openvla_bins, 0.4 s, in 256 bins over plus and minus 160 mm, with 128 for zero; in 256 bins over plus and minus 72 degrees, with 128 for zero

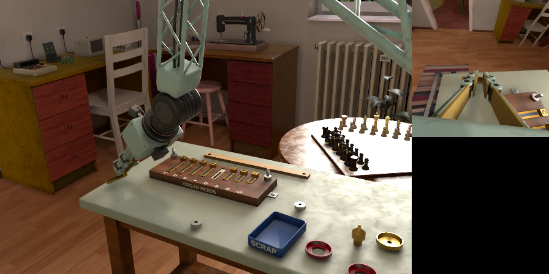R -235 83 1194, -50 46 73, 69 -30 66, 15. Base. Camera 1326, -4 -93 -37

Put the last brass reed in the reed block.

185 99 118 128 123 126 12 128 128 128
